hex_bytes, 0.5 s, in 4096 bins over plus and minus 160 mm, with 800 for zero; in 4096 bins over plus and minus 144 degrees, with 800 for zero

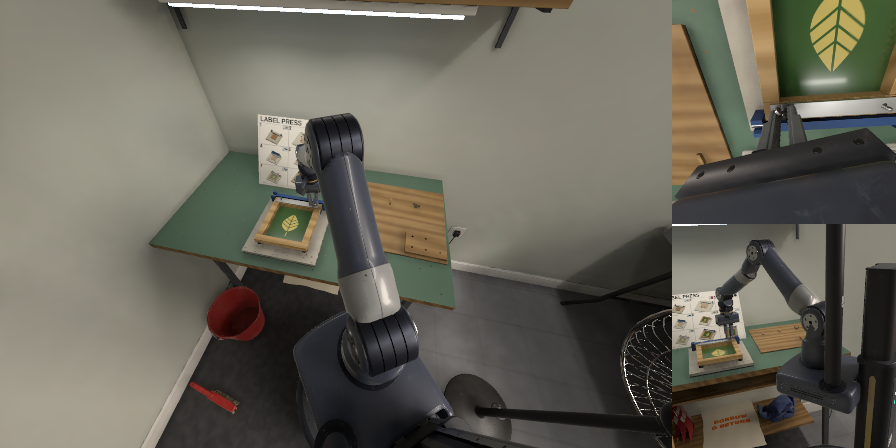R -90 654 627, 0 100 0, -100 0 -1, 13. Base. Camera 729, 0 79 62, 100 0 0

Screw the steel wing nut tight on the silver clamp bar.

8008008007FF7FFB1BFFF800800800
